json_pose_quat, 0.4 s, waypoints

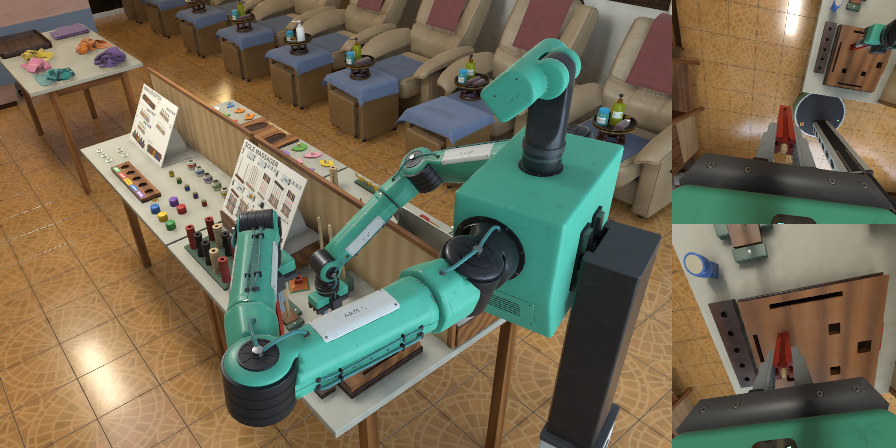R 588 32 938, 0 0 -100, -26 -96 0, 22. L 448 366 1317, -1 0 -100, -29 -96 1, 22. Base. Camera -262 986 2166, 53 -63 -57, -79 -61 -7
{"right": {"position": [0.588, 0.032, 0.938], "rotation": [0.001, -0.991, 0.132, 0.002], "gripper": 0.022}, "left": {"position": [0.448, 0.366, 1.317], "rotation": [0.003, 0.989, -0.147, -0.003], "gripper": 0.022}, "base": [0.000, 0.000, 0.000]}

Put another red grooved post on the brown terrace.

{"right": {"rotation": [0.000, -0.991, 0.132, 0.004], "gripper": 0.038}, "left": {"position": [0.450, 0.356, 1.310], "rotation": [0.002, 0.989, -0.147, -0.003], "gripper": 0.013}}
